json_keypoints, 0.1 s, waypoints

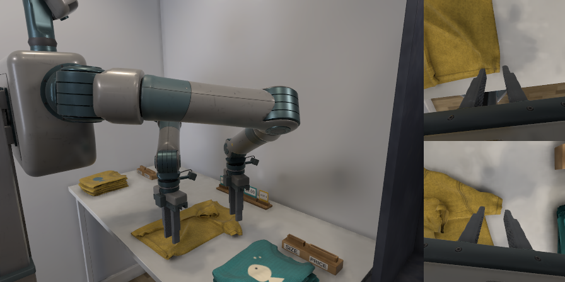R 568 -212 83, 0 0 -100, -37 -93 0, 42. L 316 -160 77, -1 0 -100, 0 -100 0, 36. Base. Camera -114 -859 582, 64 73 -22, 75 -66 -2
{"right": {"points": [568.3, -211.8, 203.5, 579.5, -183.0, 83.4, 556.5, -240.9, 83.6]}, "left": {"points": [316.6, -160.4, 196.6, 315.9, -188.4, 76.6, 315.8, -132.3, 76.6]}, "base": [0.0, 0.0, 0.000]}

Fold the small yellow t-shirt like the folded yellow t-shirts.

{"right": {"points": [568.4, -212.0, 201.0, 579.6, -183.2, 80.9, 556.6, -241.1, 81.1]}, "left": {"points": [317.7, -160.3, 194.2, 315.6, -188.3, 74.2, 315.5, -132.1, 74.2]}, "base": [0.2, 0.1, 0.000]}
